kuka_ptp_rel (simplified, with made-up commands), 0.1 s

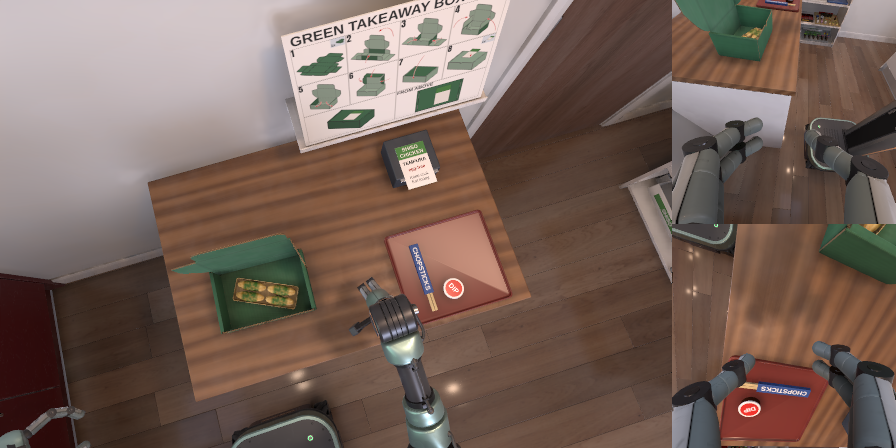R joints 24 38 95 37 -110 -15, 524 -446 116, 13 -4 -99, 95 30 12, 63, tips 0 -41 146, 12 39 147, -12 40 147. L joints 16 37 101 86 -101 26, 472 240 153, 2 -73 -69, -100 -5 3, 46, tips 0 32 146, 12 -31 147, -12 -31 147. Torso joints 753. Base. Camera 523 -343 1147, 20 -6 -98, -31 -95 0

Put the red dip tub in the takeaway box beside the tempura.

R: PTP_REL {A1 -1.28, A2 3.11, A3 -0.90, A4 1.74, A5 1.97, A6 -3.20}
L: GRIP(45.4)
